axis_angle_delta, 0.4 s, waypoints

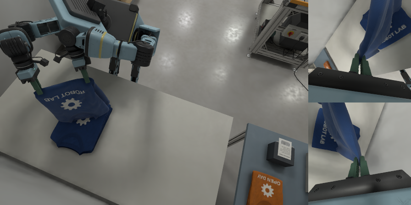R 625 -78 401, 41 29 -87, 69 52 50, 7. L 494 93 400, 40 31 -87, -69 -52 -50, 7. Base. Camera 843 524 1159, -41 -10 -91, -32 95 4

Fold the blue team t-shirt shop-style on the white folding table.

right position: 1.0 1.3 -0.1; rotation: -0.20 0.17 0.96 8.8; gripper: 0.6
left position: -1.6 -0.9 -0.1; rotation: -0.22 0.20 0.95 9.0; gripper: 0.6
